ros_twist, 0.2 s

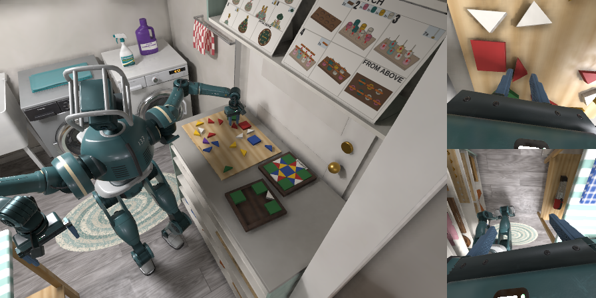R 307 -370 313, 0 0 -100, 0 -100 0, 110. L 77 679 46, -1 0 -100, -41 -91 1, 36. Base. Camera 912 -261 1099, -49 50 -72, 71 70 0

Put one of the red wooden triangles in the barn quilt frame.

right_twist: {linear: {x: 0.000, y: 0.000, z: 0.000}, angular: {x: 0.00, y: 0.00, z: 0.00}}
right_gripper: {position: 0.110}
left_twist: {linear: {x: 0.004, y: 0.005, z: -0.036}, angular: {x: 0.00, y: 0.00, z: 0.00}}
left_gripper: {position: 0.036}
cmd_vel: {linear: {x: 0.000, y: 0.000}, angular: {z: 0.00}}
